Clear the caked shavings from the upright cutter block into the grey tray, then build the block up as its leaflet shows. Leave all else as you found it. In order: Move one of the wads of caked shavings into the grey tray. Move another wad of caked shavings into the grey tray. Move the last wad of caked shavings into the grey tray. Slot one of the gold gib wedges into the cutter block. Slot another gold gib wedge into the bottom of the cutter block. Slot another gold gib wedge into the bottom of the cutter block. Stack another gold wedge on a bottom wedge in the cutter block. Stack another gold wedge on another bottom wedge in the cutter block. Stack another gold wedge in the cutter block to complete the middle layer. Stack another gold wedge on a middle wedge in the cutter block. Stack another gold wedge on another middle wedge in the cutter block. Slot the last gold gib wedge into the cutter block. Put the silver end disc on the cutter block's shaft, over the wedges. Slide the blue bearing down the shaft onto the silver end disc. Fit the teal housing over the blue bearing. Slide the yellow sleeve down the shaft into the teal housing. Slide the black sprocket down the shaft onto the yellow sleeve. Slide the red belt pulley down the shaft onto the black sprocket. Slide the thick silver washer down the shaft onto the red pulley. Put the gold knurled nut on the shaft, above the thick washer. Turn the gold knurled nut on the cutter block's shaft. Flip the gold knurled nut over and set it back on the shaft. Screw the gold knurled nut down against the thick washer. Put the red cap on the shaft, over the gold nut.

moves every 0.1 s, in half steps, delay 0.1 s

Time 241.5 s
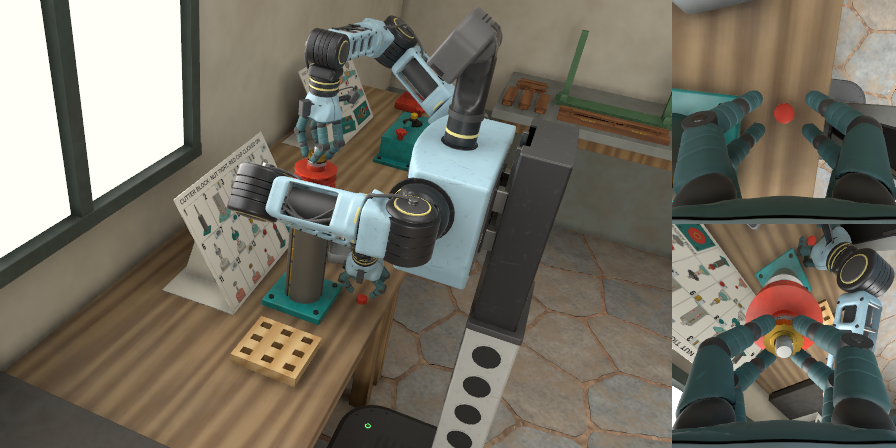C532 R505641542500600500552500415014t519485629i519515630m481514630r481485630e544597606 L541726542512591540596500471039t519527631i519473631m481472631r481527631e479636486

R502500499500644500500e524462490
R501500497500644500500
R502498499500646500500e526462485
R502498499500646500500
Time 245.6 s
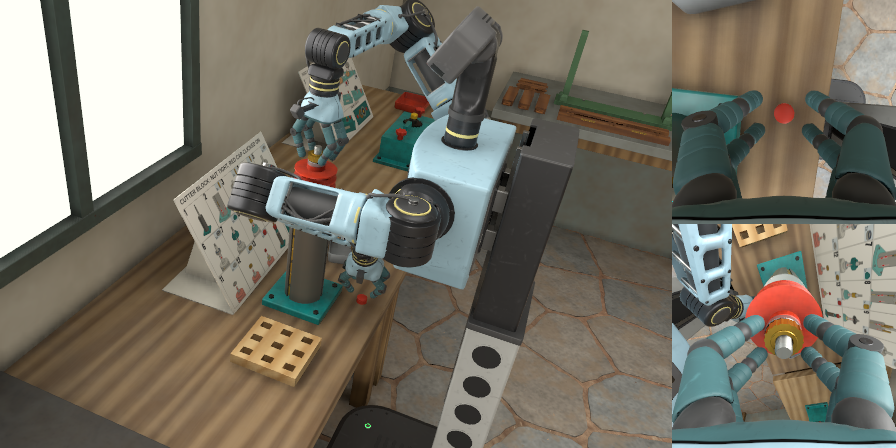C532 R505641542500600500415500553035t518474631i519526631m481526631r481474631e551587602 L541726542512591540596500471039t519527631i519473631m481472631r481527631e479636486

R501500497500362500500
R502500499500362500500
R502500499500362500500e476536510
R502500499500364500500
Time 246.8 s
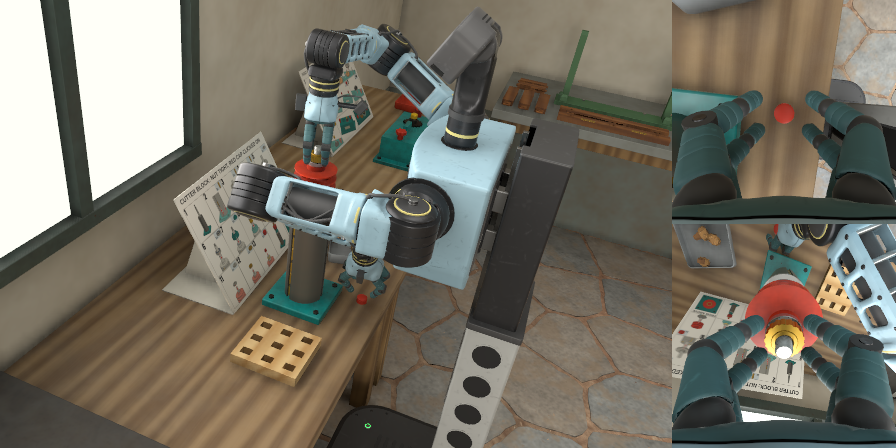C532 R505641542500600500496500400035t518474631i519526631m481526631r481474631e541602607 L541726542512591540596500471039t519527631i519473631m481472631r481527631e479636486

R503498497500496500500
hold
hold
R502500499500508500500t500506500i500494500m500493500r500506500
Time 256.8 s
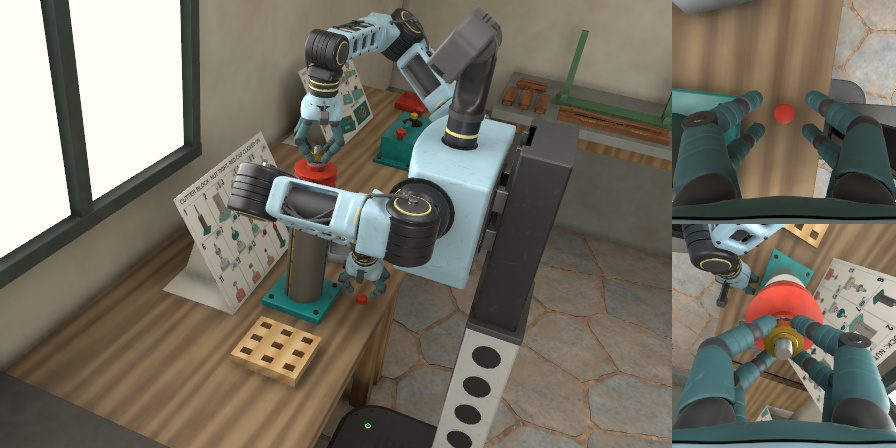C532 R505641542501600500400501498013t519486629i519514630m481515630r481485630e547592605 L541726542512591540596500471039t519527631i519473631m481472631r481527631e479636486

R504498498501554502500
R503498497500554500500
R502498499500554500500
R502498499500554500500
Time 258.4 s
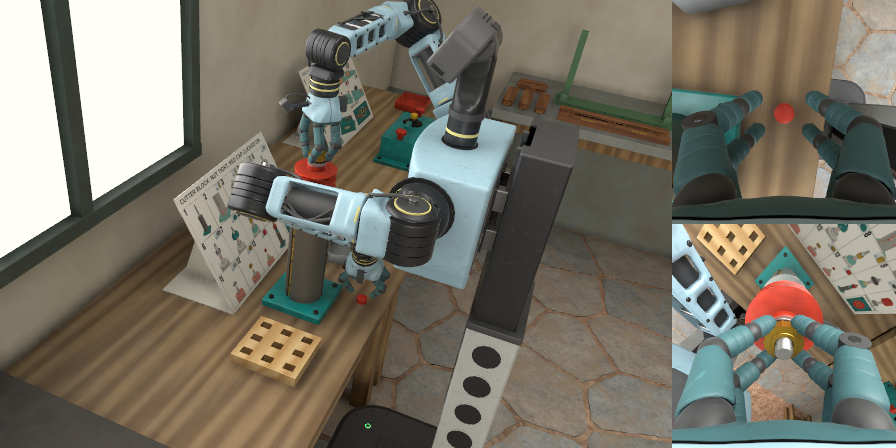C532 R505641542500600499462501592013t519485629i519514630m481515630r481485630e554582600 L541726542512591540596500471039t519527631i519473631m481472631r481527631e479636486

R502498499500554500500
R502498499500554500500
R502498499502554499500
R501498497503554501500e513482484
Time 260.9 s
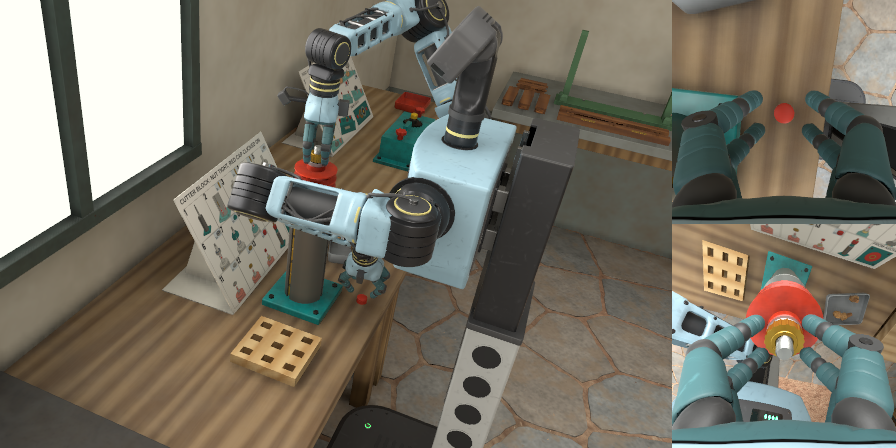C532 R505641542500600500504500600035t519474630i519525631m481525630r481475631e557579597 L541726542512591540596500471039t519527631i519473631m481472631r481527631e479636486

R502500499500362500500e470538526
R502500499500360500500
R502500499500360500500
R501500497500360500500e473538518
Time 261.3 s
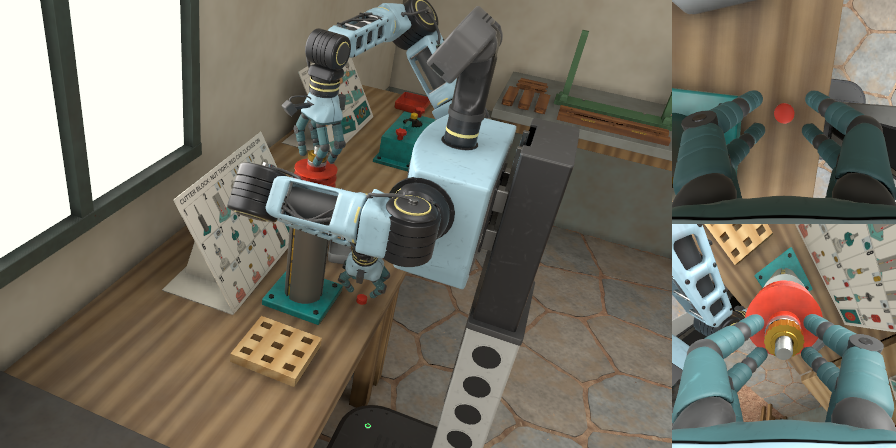C532 R505641542500600500435500576036t519474631i519526631m481526631r481474631e552585602 L541726542512591540596500471039t519527631i519473631m481472631r481527631e479636486

R501500497500360500500
R502498499500360500500
R502498499500362500500e477536512
R502500499500378500500
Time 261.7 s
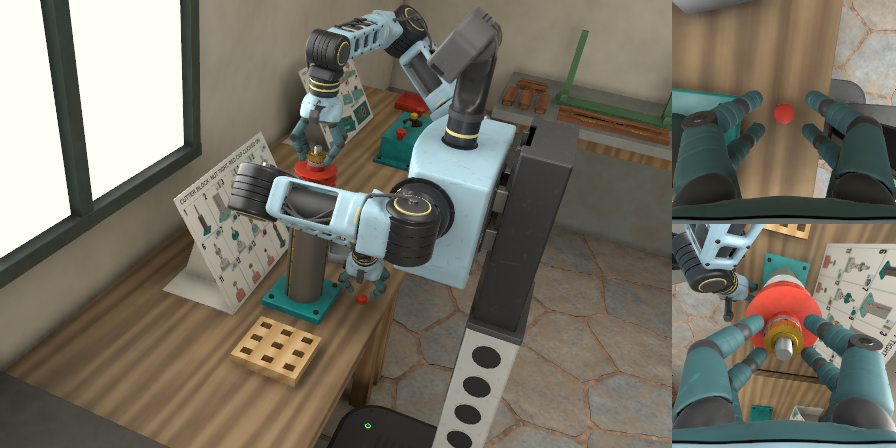C532 R505641542500600500400500510036t519474631i519526631m481526631r481474631e548591604 L541726542512591540596500471039t519527631i519473631m481472631r481527631e479636486

R502500499500400500500
R501500497500436500500
hold
hold
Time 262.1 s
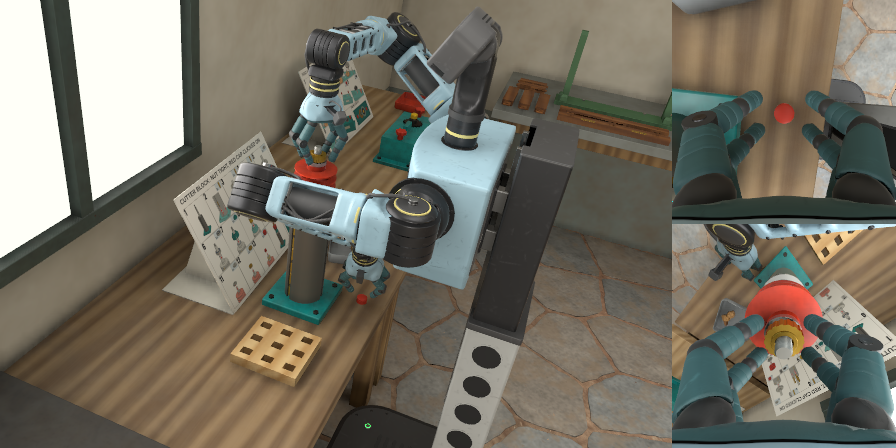C532 R505641542500600500412500453036t519474631i519526631m481526631r481474631e545595606 L541726542512591540596500471039t519527631i519473631m481472631r481527631e479636486

R502500499500496500500
hold
hold
R502498499500506500500t500506500i500493500m500494500r500507500
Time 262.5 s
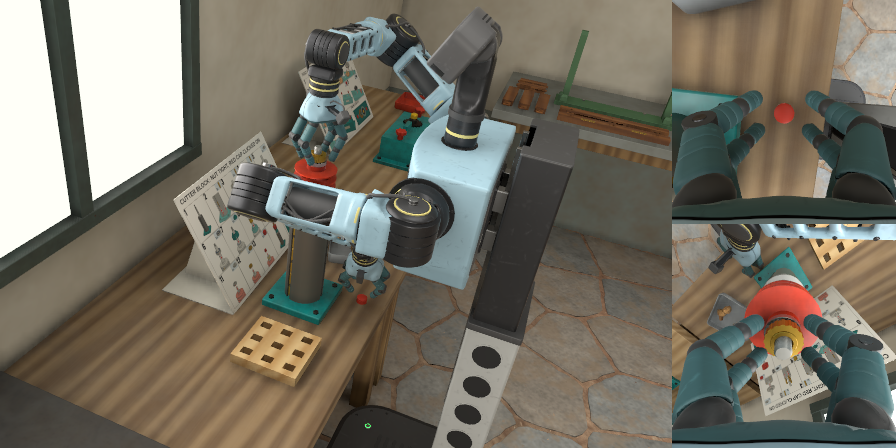C532 R505641542500600500415500448036t519474631i519526631m481526631r481474631e545596606 L541726542512591540596500471039t519527631i519473631m481472631r481527631e479636486

R503498497500516500500t500512500i500487500m500488500r500513500
R503498497500540500500t500512500i500487500m500488500
R503500497502560499500t500504500i500497499m500496499r500503499e510482493
R502500499500568500500t500505497i500489495m500489495r500511495
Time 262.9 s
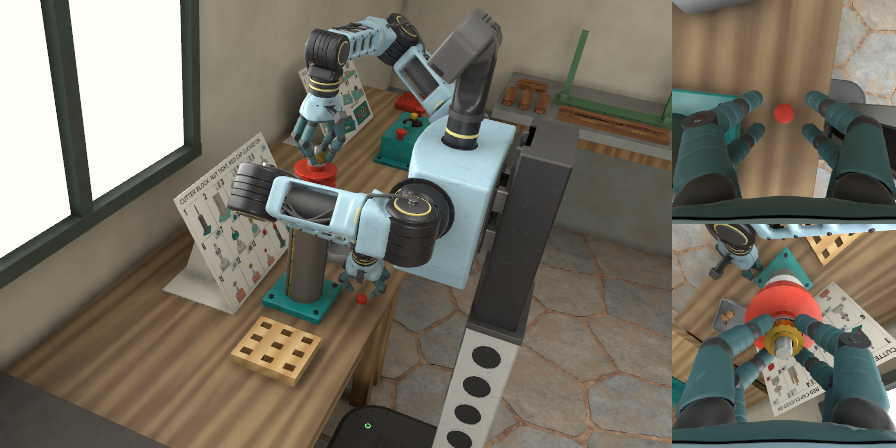C532 R505641542500600500409500458017t519484631i519517632m481517632r481483632e545595606 L541726542512591540596500471039t519527631i519473631m481472631r481527631e479636486

R502500499500566500500t500514493i500477488m500477489r500524488
R502498499500560500500t500521489i500467481m500467482r500534481
R502498499500556500500m500469483
R502498499500554500500t499518491r500531482e510482493
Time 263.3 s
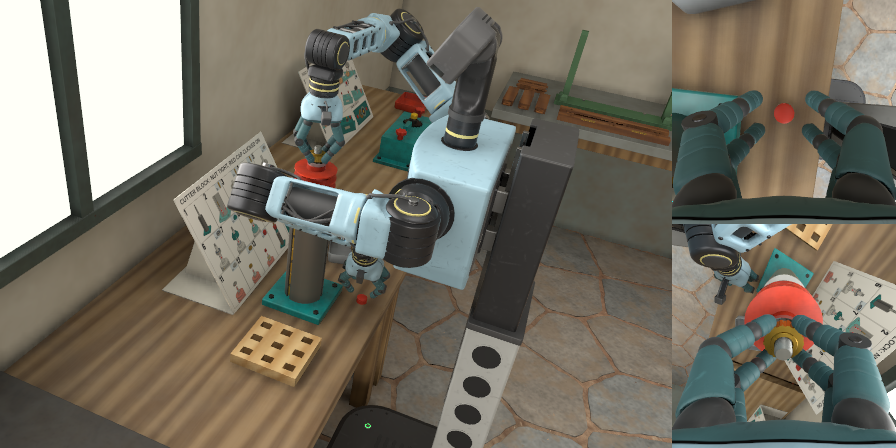C532 R505641542500600500400500493012t520486629i519515630m481514630r481485630e547593605 L541726542512591540596500471039t519527631i519473631m481472631r481527631e479636486

R502498499500554500500
R504498498500554500500m500471483
R503498497500554500500i500470483
R501498497500554500500
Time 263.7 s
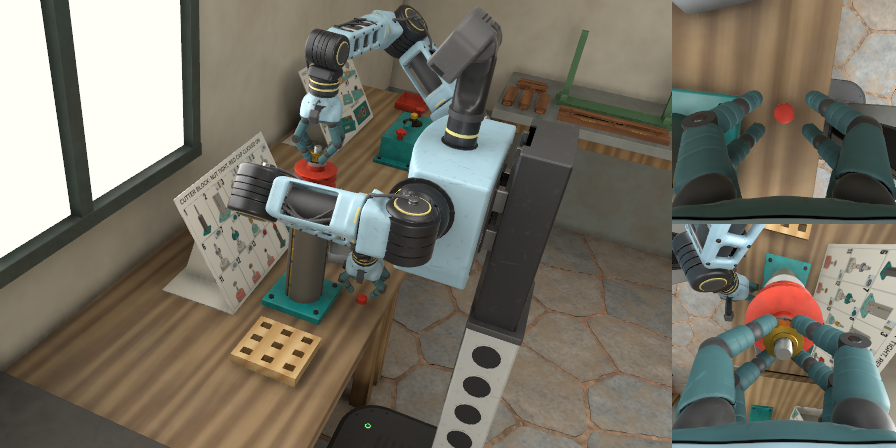C532 R505641542500600499403501523012t520486629i519514630m481514630r481485630e549590604 L541726542512591540596500471039t519527631i519473631m481472631r481527631e479636486

R502498499500554500500
R502498499501554502500
R502500499500554500500e511482491
R502500499500554500500
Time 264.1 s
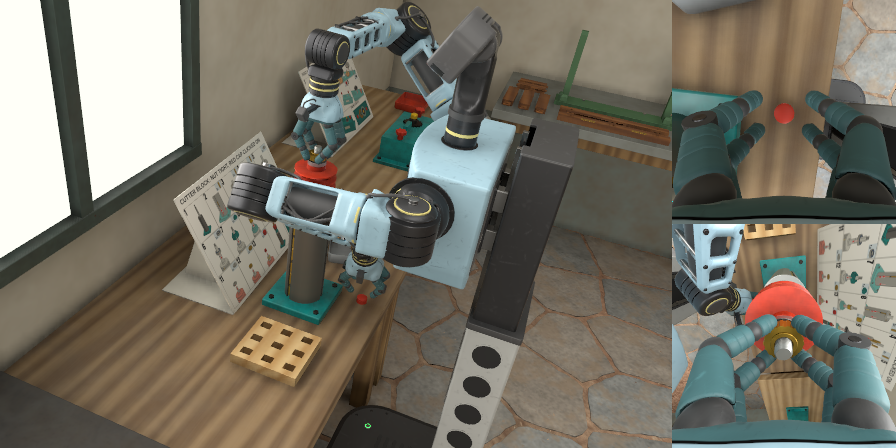C532 R505641542500600499414500550012t520486629i519514630m481514630r481485630e550588603 L541726542512591540596500471039t519527631i519473631m481472631r481527631e479636486

R501498497500554500500
R503498497500554500500
R501498497501554502500
R502498499500554500500
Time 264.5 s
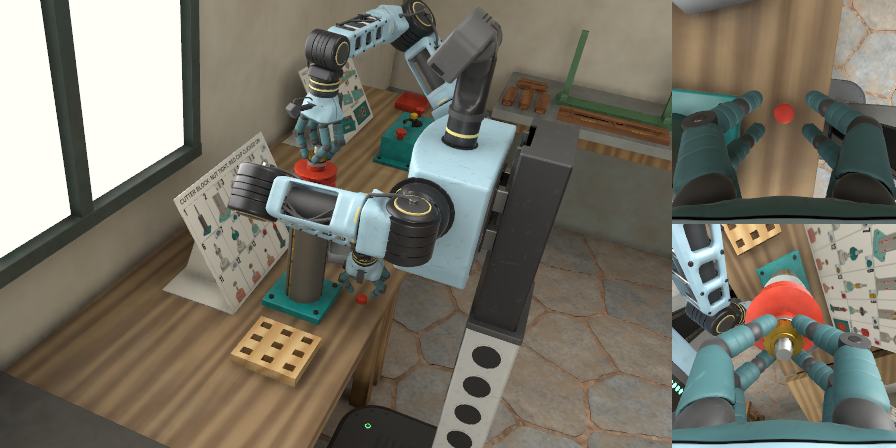C532 R505641542500600499432501574012t520486629i519514630m481514630r481485630e552585602 L541726542512591540596500471039t519527631i519473631m481472631r481527631e479636486

R502498499500554500500
R502498499500554500500
R502498499502554499500e513482486
R503498497502554499500
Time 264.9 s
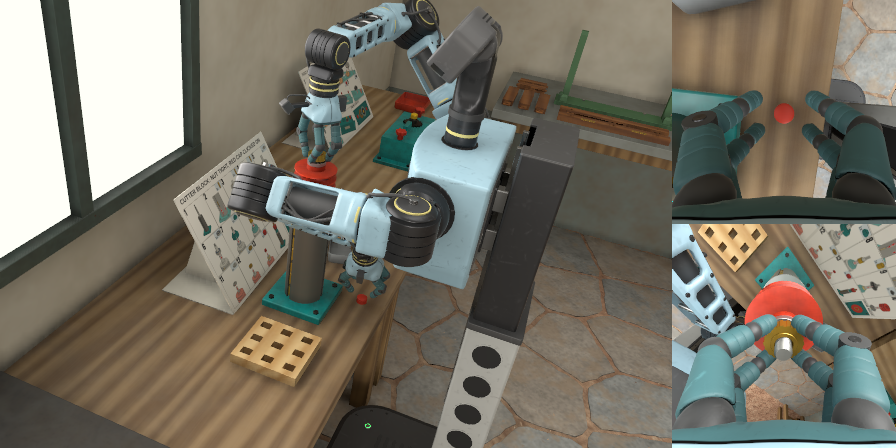C532 R505641542500600499457501590012t520486629i519514630m481514630r481485630e553584601 L541726542512591540596500471039t519527631i519473631m481472631r481527631e479636486

R503498497500554500500
R501498497501554502500
R502498499501554502500
R502498499500554500500
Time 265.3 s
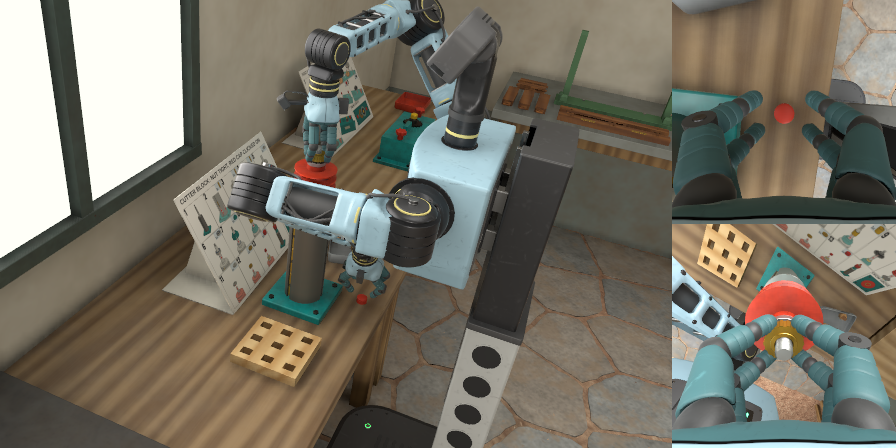C532 R505641542500600500486500599012t520486629i519514630m481514630r481485630e555581599 L541726542512591540596500471039t519527631i519473631m481472631r481527631e479636486

R503498497500554500500
R501500497500554500500t499517492r501532481e513484484
R502500499500554500500
R502498499500554500500
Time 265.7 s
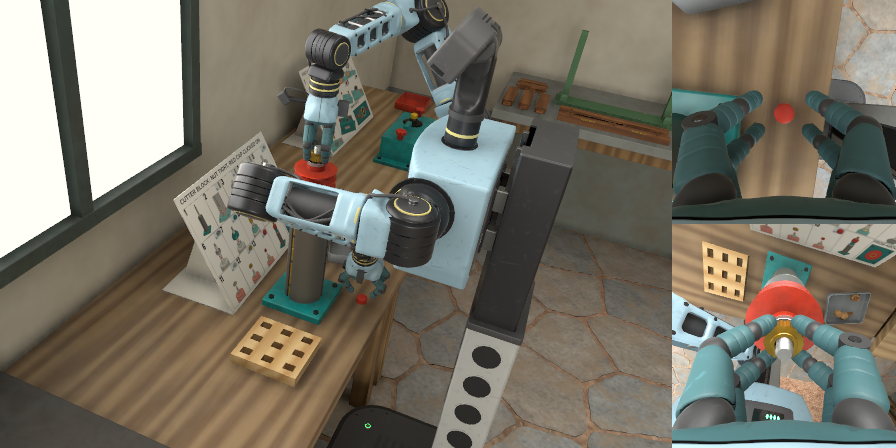C532 R505642542500600500516500599012t520486629i519514630m481514630r481485630e557579597 L541726542512591540596500471039t519527631i519473631m481472631r481527631e479636486

R501498497500552500500
R501498497500538500500
hold
hold
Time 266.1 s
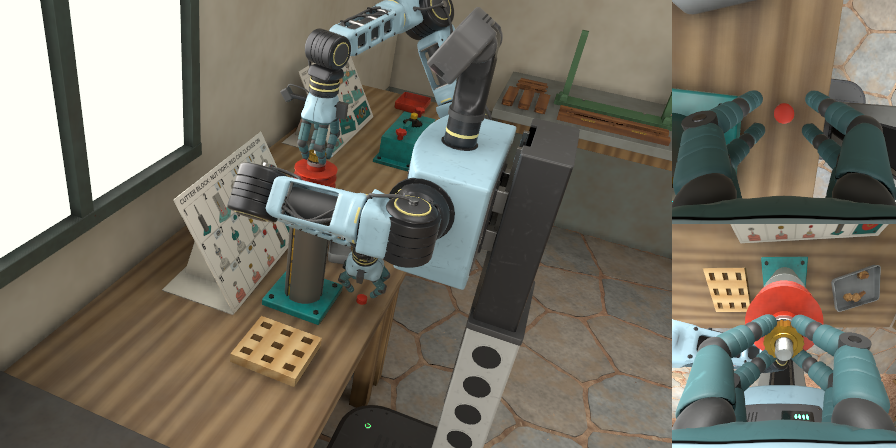C532 R505641542500600499541501591012t520486629i519514630m481514630r481485630e559577595 L541726542512591540596500471039t519527631i519473631m481472631r481527631e479636486

hold
hold
R501498497501494502500t499513495i501476488m501477488r501525487
R502498499501488502500t500504499i500492497m500492497r500509497
R502498499500482500500t500499500i500501500m500501500r500499500
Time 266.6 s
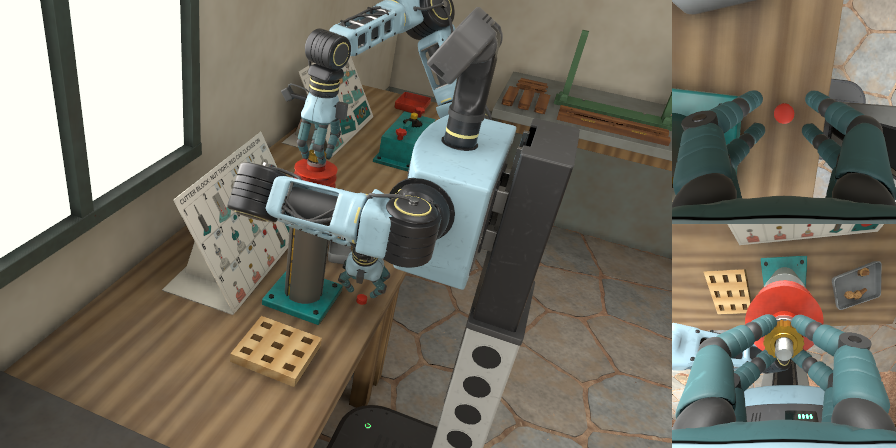C532 R505641542500600499542501591012t520486629i519515630m481515630r481485630e559576595 L541726542512591540596500471039t519527631i519473631m481472631r481527631e479636486

R502498499500474500500t500497500i500503500m500503500r500497500
R501498497500454500500t500495500i500505500m500505500r500495500
R502500499500432500500t499491501i500508500m500509500r500491500e484516513
R502500499500406500500t499490501i500509500m500509500r500490500
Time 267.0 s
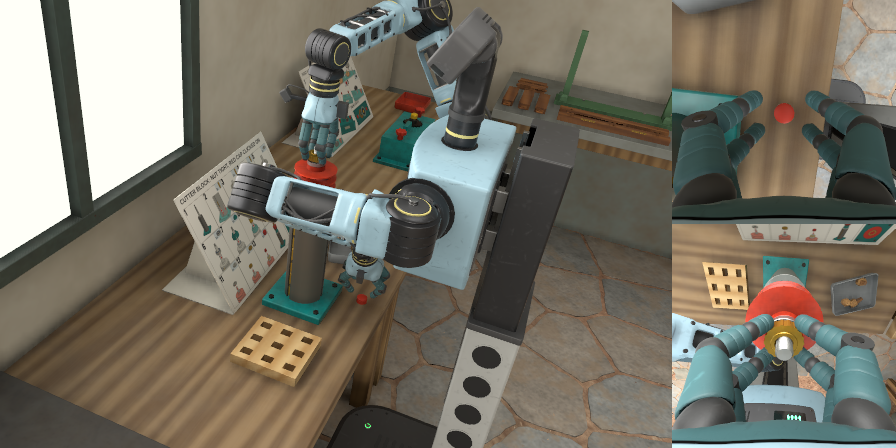C532 R505641542500600500529501596019t520483630i519518630m481518630r481482631e558578596 L541726542512591540596500471039t519527631i519473631m481472631r481527631e479636486

R502500499500388500500t499494501i500506500m500506500r500494500
R502500499500376500500r500498500e472532525
R502500499500370500500
R502500499500368500500
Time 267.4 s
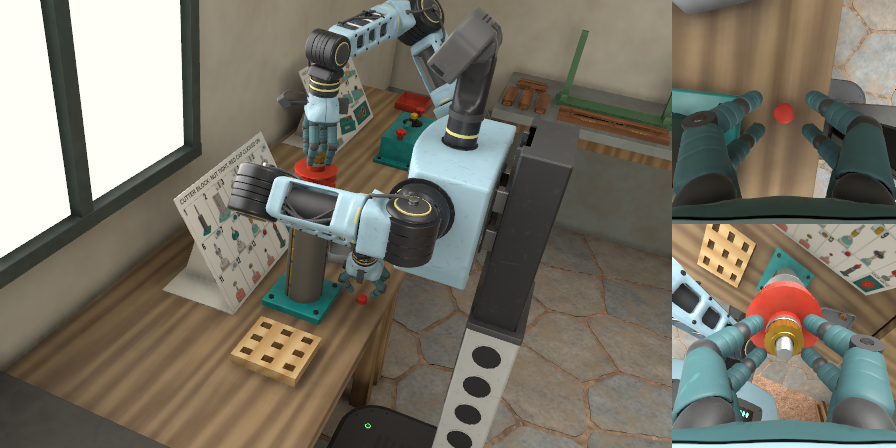C532 R505641542500600500474500596036t519474631i519526631m481526630r481474631e555582599 L541726542512591540596500471039t519527631i519473631m481472631r481527631e479636486

R504500498500368500500e474536520
R501500497500368500500
R502498499500368500500
R501498497500368500500e476536515
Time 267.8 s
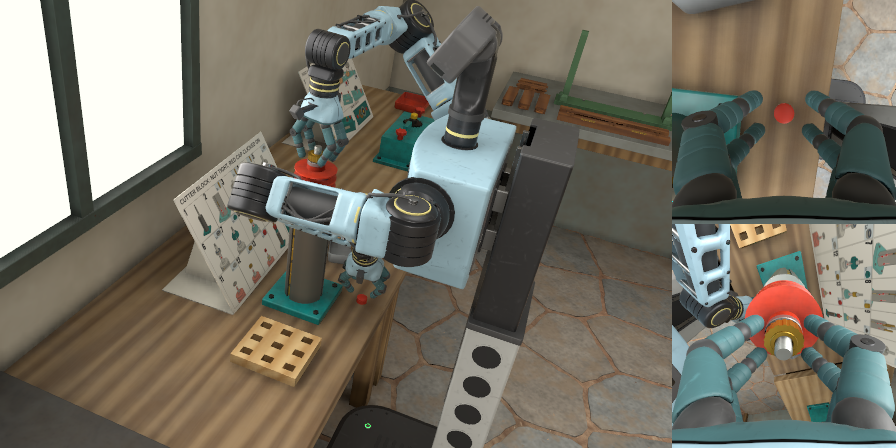C532 R505641542500600500416500555036t519474631i519526630m481526630r481474631e551587603 L541726542512591540596500471039t519527631i519473631m481472631r481527631e479636486

R502500499500368500500
R502500499500368500500
R502500499500372500500e478532509
R502500499500386500500
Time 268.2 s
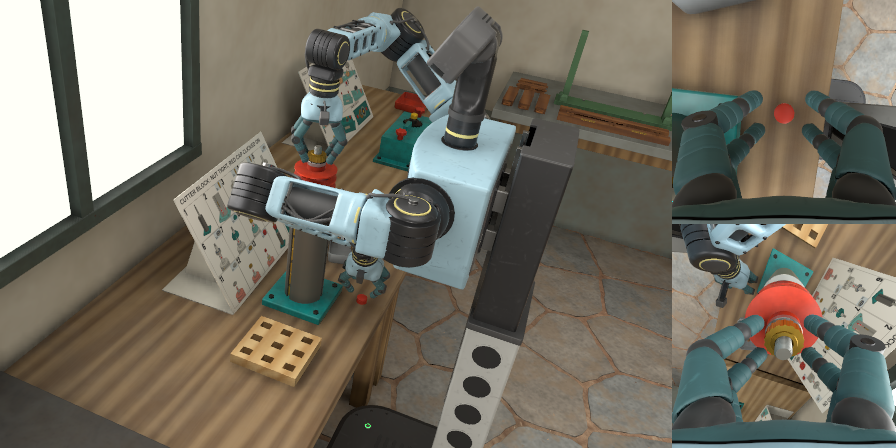C532 R505641542500600500401500485036t519474631i519526630m481526630r481474631e547593605 L541726542512591540596500471039t519527631i519473631m481472631r481527631e479636486

R502500499500408500500
R501500497500440500500
hold
hold
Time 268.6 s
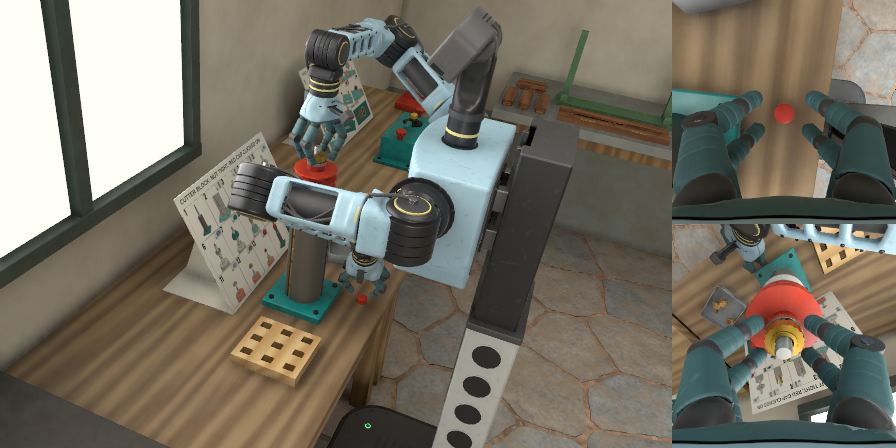C532 R505641542500600500423500436036t519474631i519526630m481526630r481474631e544597606 L541726542512591540596500471039t519527631i519473631m481472631r481527631e479636486

hold
hold
hold
R502498499500506500500t500511500i500489500m500489500r500511500
R502498499500516500500
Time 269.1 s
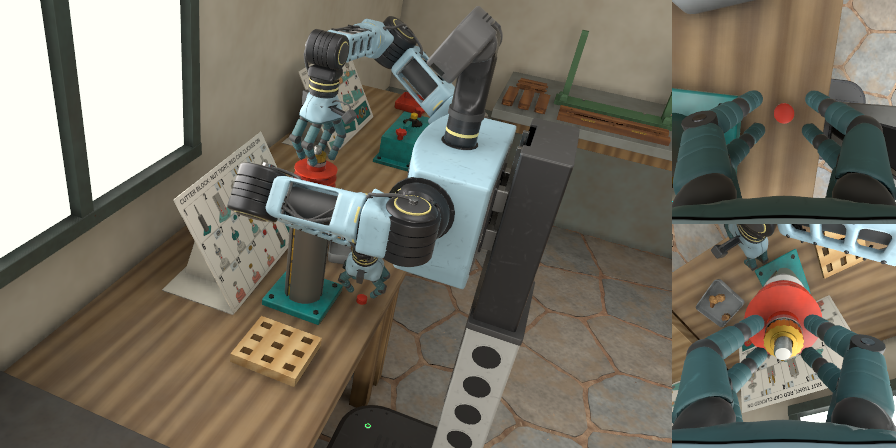C532 R505641542500600500427500432036t519474631i519526630m481526630r481474631e544597606 L541726542512591540596500471039t519527631i519473631m481472631r481527631e479636486

R502498499500540500500t500512500i500489500m500489500r500512500
R504500498500560500500t500499500r500505500e511482495
R502500499500568500500t500504498i500495498m500495498r500506498
R502500499500566500500t500513494i500482492m500482492r500518491
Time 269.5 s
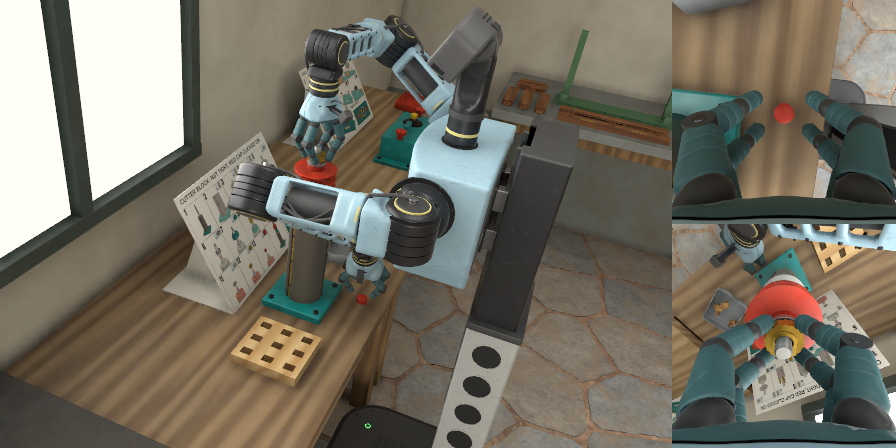C532 R505641542500600500416500445018t519483632i519517631m481518631r481483632e544596606 L541726542512591540596500471039t519527631i519473631m481472631r481527631e479636486

R502500499500560500500t500522490i500472485m500471485r500530484
R504498498500556500500t500522489i500469482m500469482r500532481
R501498497500554500500t499520490i500470483r500530482
R501498497500554500500r500530482e510484493
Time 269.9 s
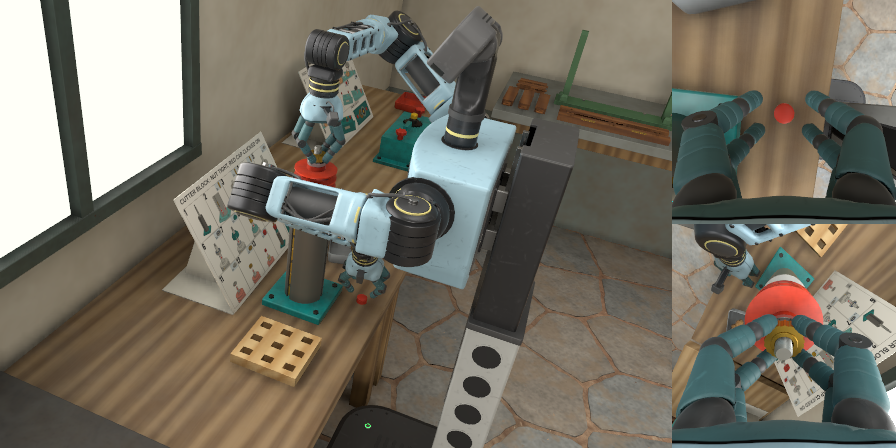C532 R505642542501600500403500477011t520488629i519515630m481515630r481486630e546594605 L541726542512591540596500471039t519527631i519473631m481472631r481527631e479636486

R501498497500554500500
R502498499500554500500
R502498499501554502500
R502498499500554500500
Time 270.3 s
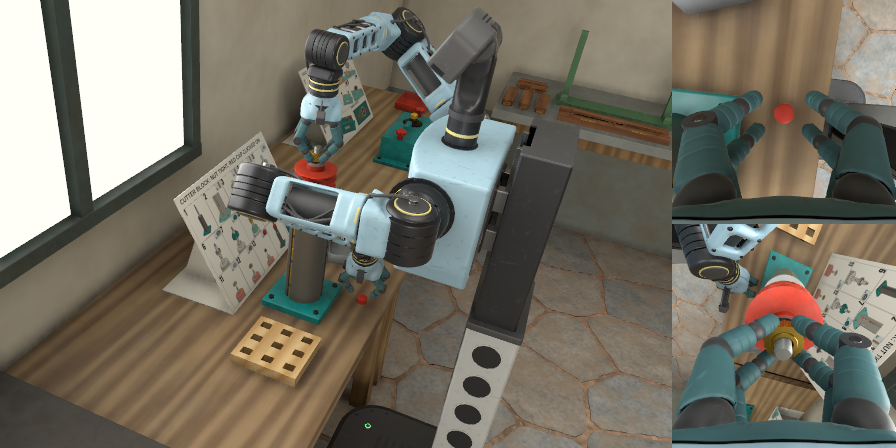C532 R505641542501600499400501507010t520488628i519514630m481515630r481486630e548591604 L541726542512591540596500471039t519527631i519473631m481472631r481527631e479636486

R501498497500554500500
R501498497500554500500e509484492
R502500499500554500500
R502498499501554502500
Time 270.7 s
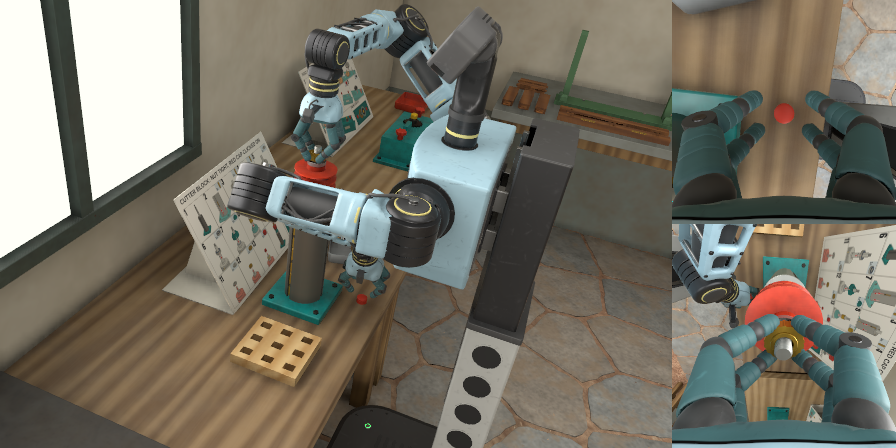C532 R505641542500600499407501536010t520488628i519514630m481515630r481486630e549589604 L541726542512591540596500471039t519527631i519473631m481472631r481527631e479636486

R502500499500554500500
R502498499500554500500
R503498497500554500500
R501498497500554500500e511482489
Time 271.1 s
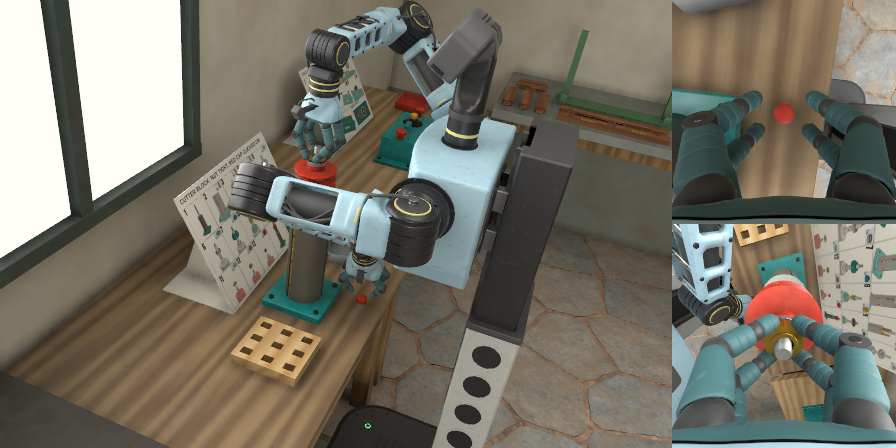C532 R505642542500600499421500562010t520488628i519514630m481515630r481486630e551587603 L541726542512591540596500471039t519527631i519473631m481472631r481527631e479636486

R501498497500554500500
R502498499500554500500
R501498497500554500500
R501498497502554499500
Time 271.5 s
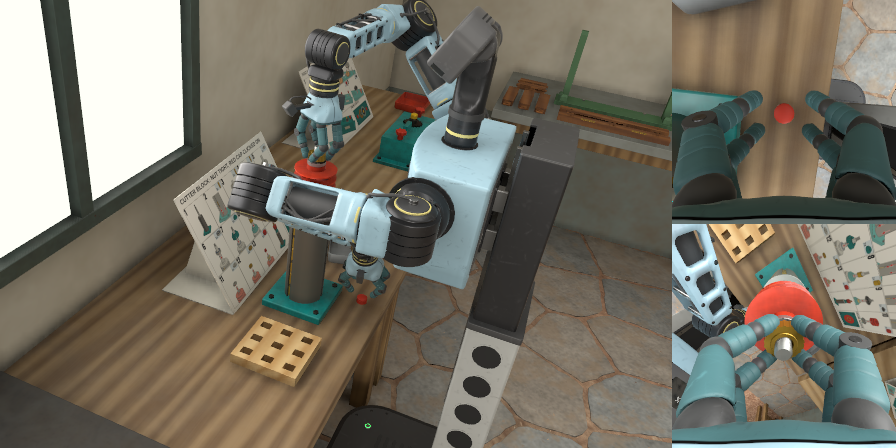C532 R505641542500600499443501582010t520488628i519514630m481515630r481486630e553584601 L541726542512591540596500471039t519527631i519473631m481472631r481527631e479636486

R502498499502554499500
R502498499501554502500e513482486
R502500499501554502500
R502500499501554502500
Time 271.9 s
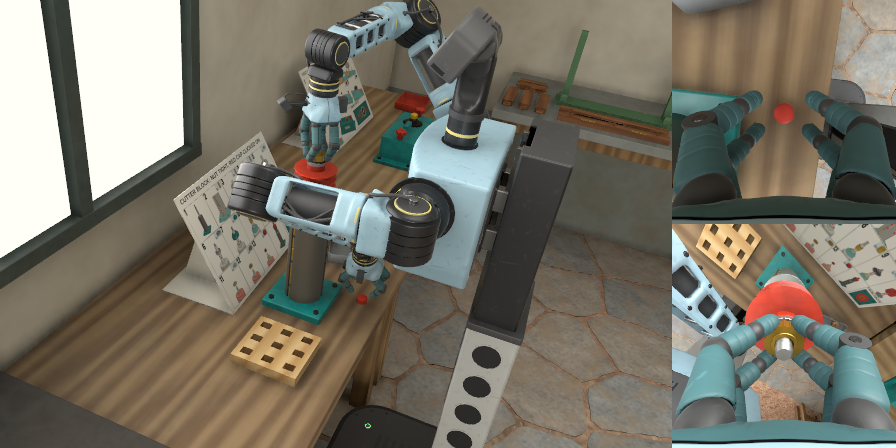C532 R505641542500600500470500595010t520488628i519514630m481515630r481486630e554582600 L541726542512591540596500471039t519527631i519473631m481472631r481527631e479636486

R503498497500554500500
R501498497500554500500
R501498497500554500500
R502498499500554500500
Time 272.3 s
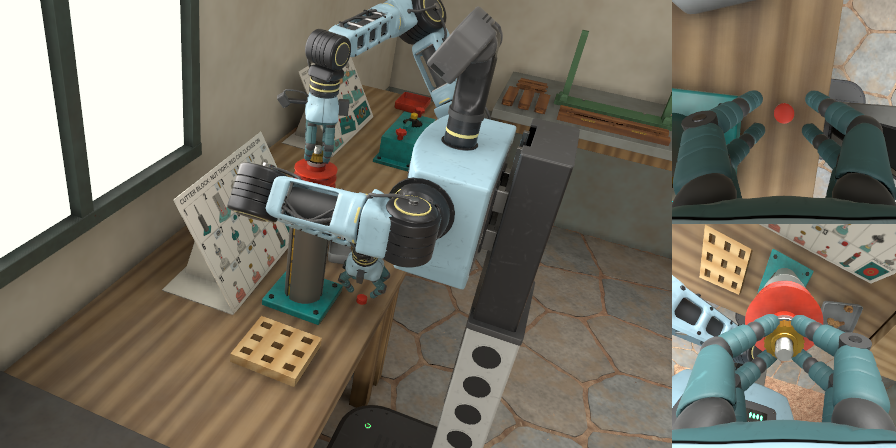C532 R505642542500600500500500600010t520489628i519514630m481515630r481486630e556580598 L541726542512591540596500471039t519527631i519473631m481472631r481527631e479636486

R503498497500554500500e513484484
R501498497500552500500
R501498497500538500500
R502498499
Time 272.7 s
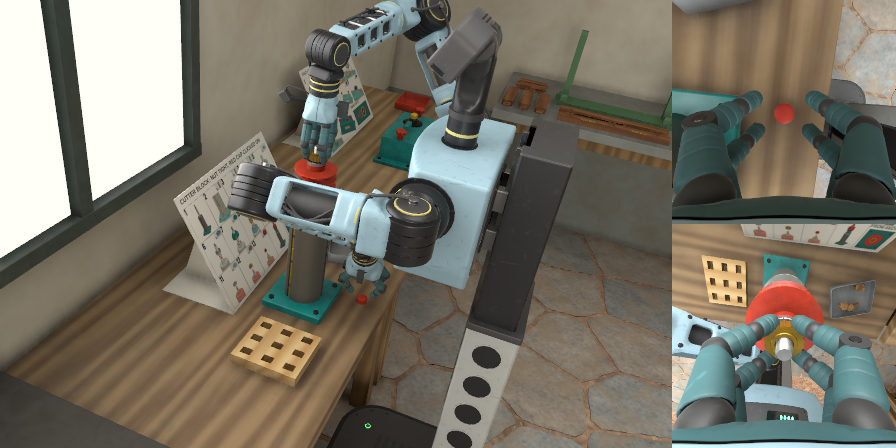C532 R505642542500600500529500596010t520489628i519514630m481515630r481486630e558577596 L541726542512591540596500471039t519527631i519473631m481472631r481527631e479636486

Rt498514494i500474486m500473486r500527485
Rt498510496i500480491m500479490r500521490
hold
hold
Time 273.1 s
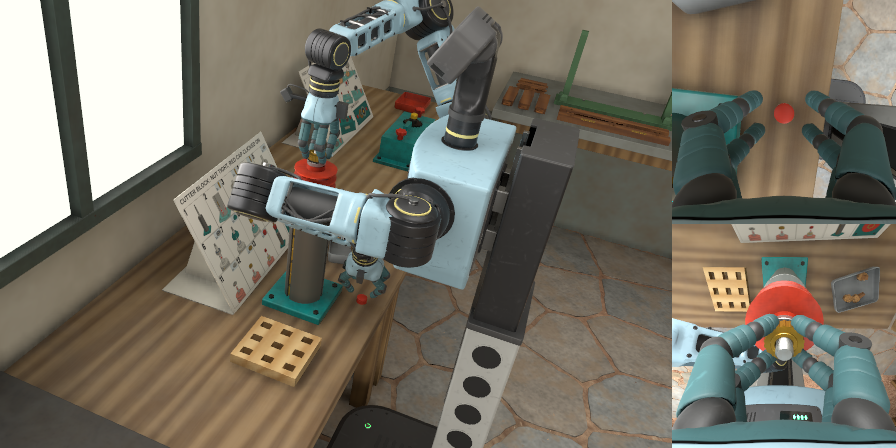C532 R505641542500600500538500593010t520488629i519514630m481515630r481486630e559577595 L541726542512591540596500471039t519527631i519473631m481472631r481527631e479636486

R502500499500494500500t499509496i500482492m500482492r500519491
R502500499500488500500t499500499i500493497m500493497r500507496
R502498499500482500500t499490501i500506500m500506500r500494500
R501498497500474500500t499487502i500511501m500510501r500490501
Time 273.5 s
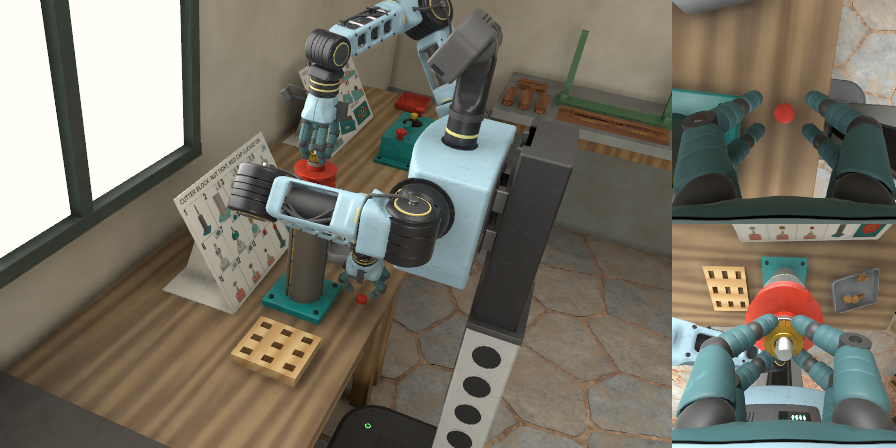C532 R505642542500600500536500593011t520487629i519515630m481515630r481485630e559577595 L541726542512591540596500471039t519527631i519473631m481472631r481527631e479636486

R501498497500454500500t499487502i500512501m500511501r500489501
R501498497501432502500i500510501r500491501e487516514
R502500499501402502500t499498501i500504501m500504501r500496501
R504500498500380500500m500501500r500499500
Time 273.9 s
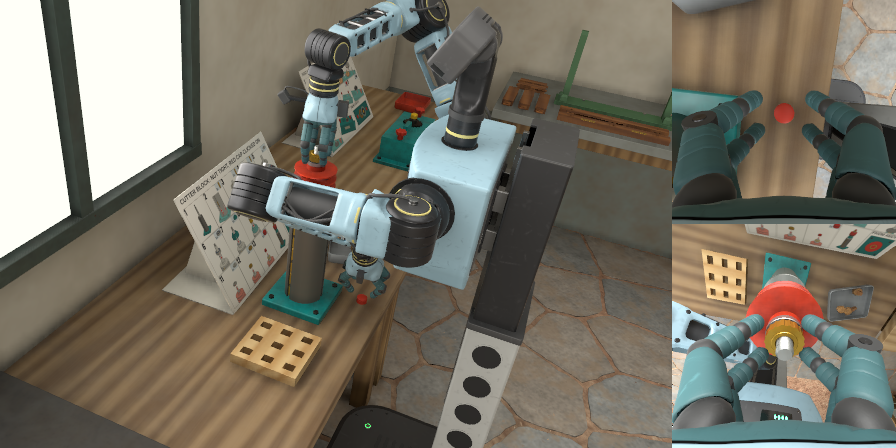C532 R505641541500600500515500599036t519473631i519525631m481525631r481475631e557579597 L541726542512591540596500471039t519527631i519473631m481472631r481527631e479636486

R504500498500366500500i500499500r500501500e470536526
R502500499500360500500t500501500
R500500500500358500500e473538522
R502500499500356500500
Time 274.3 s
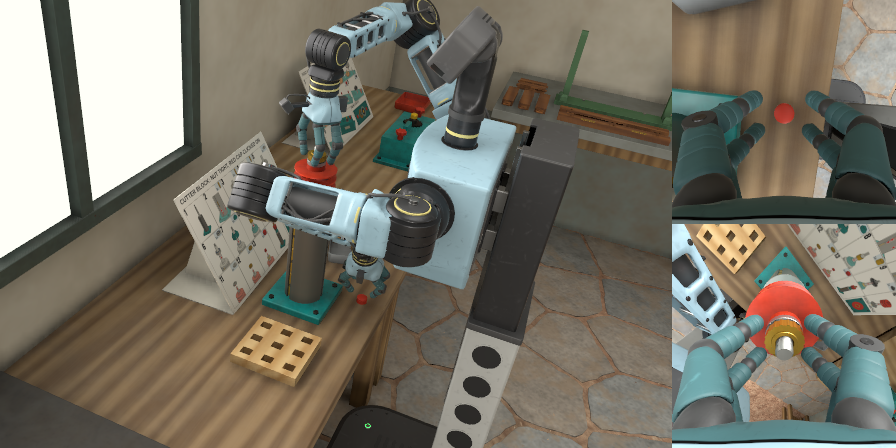C532 R505641541500600500449500586036t518474632i519526631m481526631r481474631e553584601 L541726542512591540596500471039t519527631i519473631m481472631r481527631e479636486

R502500499500356500500e473538518
R502500499500356500500
R502500499500356500500
R502500499500356500500e474538511
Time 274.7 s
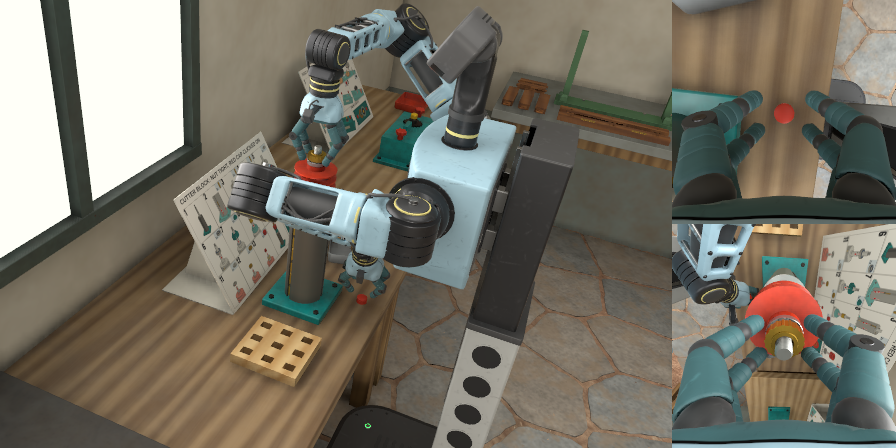C532 R505641542500600500403500524036t518474631i519526631m481526631r481474631e549590604 L541726542512591540596500471039t519527631i519473631m481472631r481527631e479636486

R501498497500356500500
R501498497500358500500
R502500499500376500500e480530504
R502500499500398500500
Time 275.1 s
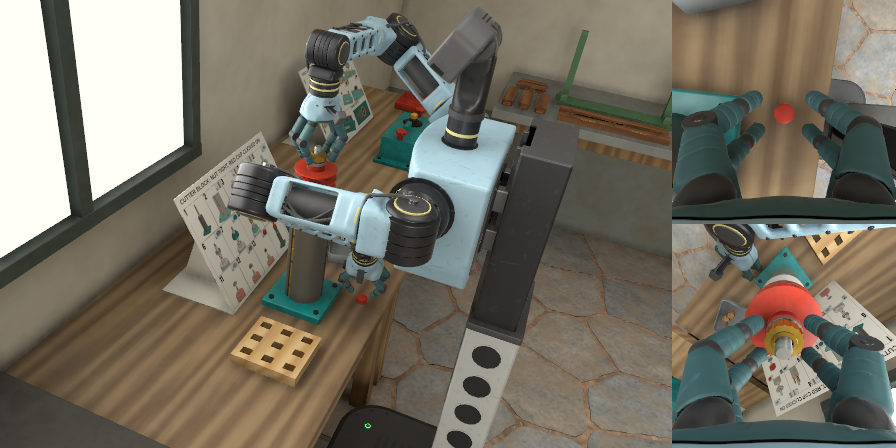C532 R505641541500600500415500448036t518474631i519526631m481526631r481474631e545596606 L541726542512591540596500471039t519527631i519473631m481472631r481527631e479636486

R502500499500434500500
hold
hold
R501500497502496499500
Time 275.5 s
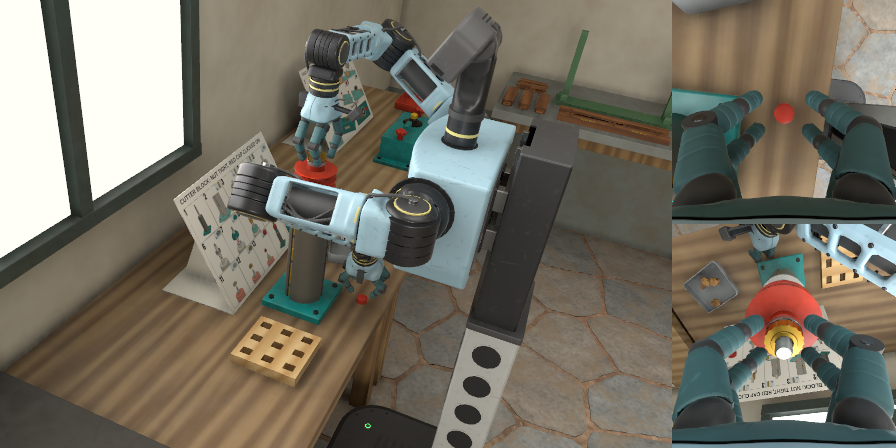C532 R505641542500600499446500416036t518474631i519526631m481526631r481474631e543599607 L541726542512591540596500471039t519527631i519473631m481472631r481527631e479636486

hold
hold
R504500498500508500500t500507500i500495500m500494500r500506500
R504500498500518500500t500513500i500488500m500488500r500513500
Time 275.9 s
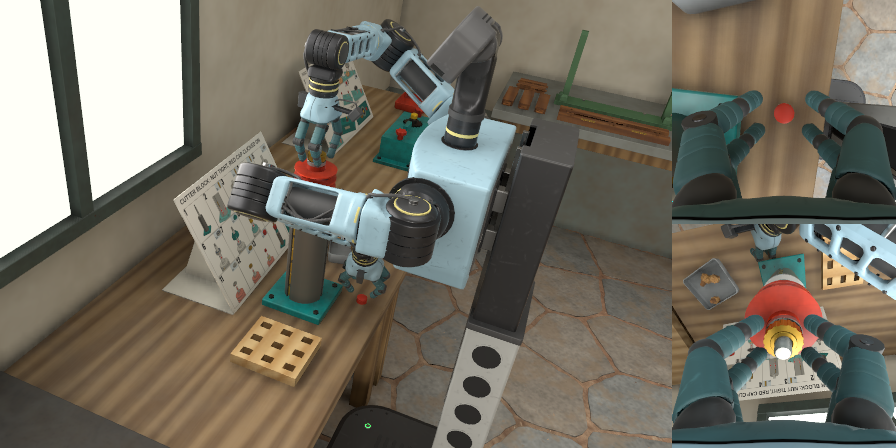C532 R505641542500600500448500415036t518474631i519526631m481526631r481474631e543599606 L541726542512591540596500471039t519527631i519473631m481472631r481527631e479636486

R502498499500540500500t500513500
R502498499500560500500t500506500i500489500m500489500r500508500
R502498499500566500500t500502499i500499500m500499500r500502499e512482497
R501500497500564500500t500510496i500488495m500487495r500514494
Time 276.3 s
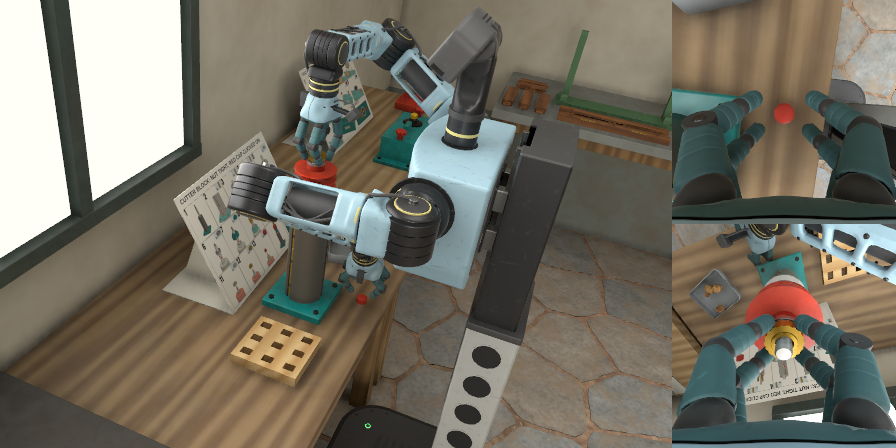C532 R505641542501600500434500425017t519484632i519517631m481518632r481483632e543598606 L541726542512591540596500471039t519527631i519473631m481472631r481527631e479636486

R502500499500558500500t500519491i500476488m500475487r500527486
R502500499500556500500t500525487i500467480m500466480r500535479
R502498499500554500500t500523488i500468481r500533480
R501498497501554502500t499521489
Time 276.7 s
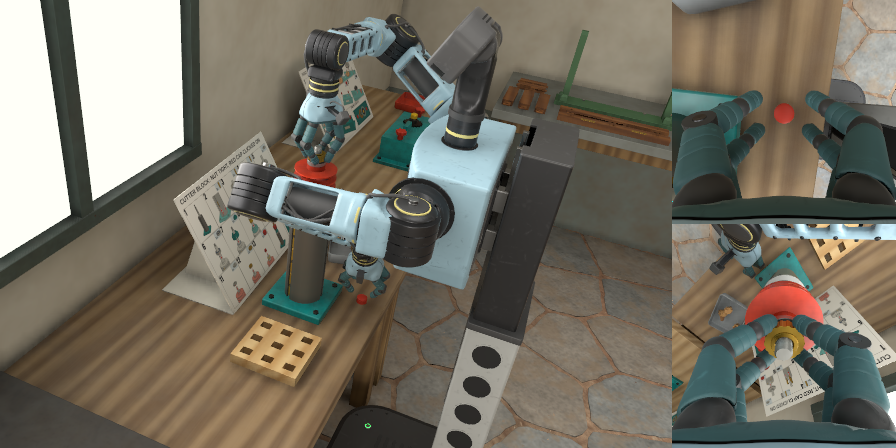C532 R505642542501600500413501451012t519487630i519515631m481516631r481485631e545596606 L541726542512591540596500471039t519527631i519473631m481472631r481527631e479636486

R501498497501554502500i500469482
R501498497500554500500e511484495
R502498499500554500500
R502498499500554500500
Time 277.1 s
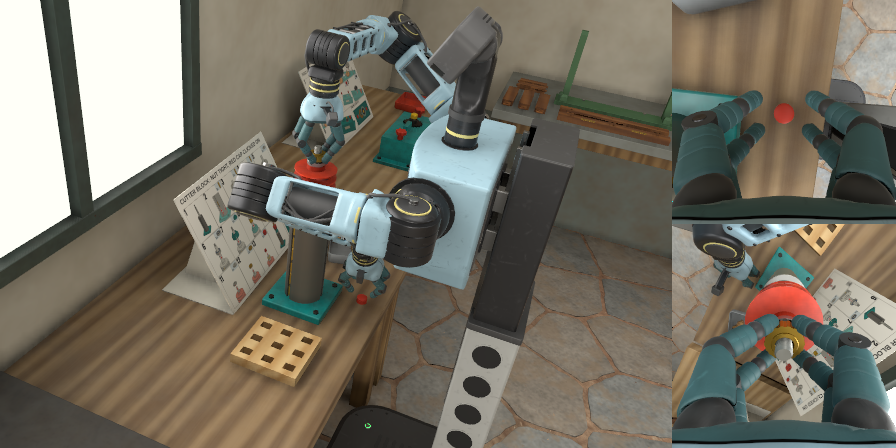C532 R505642542500600500402500479011t520488630i519515630m481515630r481485630e546594605 L541726542512591540596500471039t519527631i519473631m481472631r481527631e479636486

R502498499500554500500
R501498497500554500500
R501498497500554500500
R501498497500554500500e510484493
